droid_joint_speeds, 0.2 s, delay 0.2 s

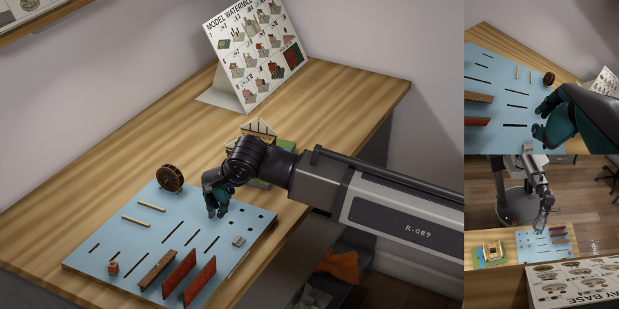R joints 8 98 72 -23 -69 40, 678 -147 971, 0 -1 -100, 70 -71 1, 17, tips 15 31 122, 23 63 123, 6 64 122, -9 32 78, -18 32 70. Torso joints 592. Base. Camera 336 1049 1954, 20 -80 -56, -97 -24 -2

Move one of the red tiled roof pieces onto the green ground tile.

[-0.24, -0.05, -0.042, 0.23, 0.18, -0.42, 0.82, 0.000, 0.000, 0.000, 0.000, 0.000, 0.000, 0.000, 0.000, 0.000, 0.000, 0.000, 0.000, 0.000, 0.000, 0.000, 0.000, 0.000, 0.000, 0.00]
